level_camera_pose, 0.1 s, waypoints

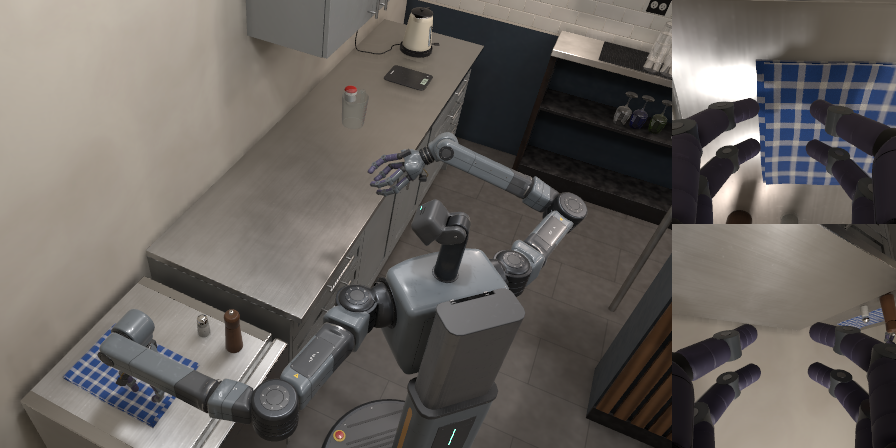R 228 1295 1586, -82 57 -6, 7 0 -100, 49, tips 22 -34 176, 22 34 176, -22 34 176, -22 -34 176. L -420 1499 884, 0 100 0, -90 0 44, 48, tips 22 33 176, 22 -33 176, -22 -34 176, -22 33 176. Camera 2449, 5 69 72, 100 -7 0
R557824646418557494507500400049t500500500i500500500m500500500r500500500 L395875471500600500410500544048t500500500i500500500m500500500r500500500

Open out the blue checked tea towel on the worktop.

L395875471500600499410500544048m500499500
